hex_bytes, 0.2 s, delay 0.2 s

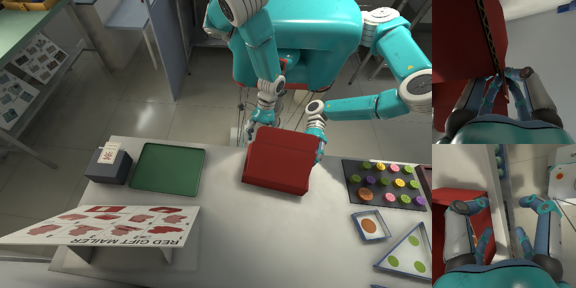R 142 684 458, -11 93 -36, 87 26 42, 64, tips 0 -39 123, 39 0 123, 0 38 123, -39 0 123. L 290 632 308, -32 10 -94, 80 55 -22, 1, tips 0 7 122, 9 0 123, 0 -7 122, -9 0 123. Base. Camera 732, -3 85 52, 100 4 0

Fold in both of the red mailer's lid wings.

78079F83F7EA7E57857D28008008008008008008008008008008008007FD7FE823800800800FFF8008008008008008008007F4802800800800800800800
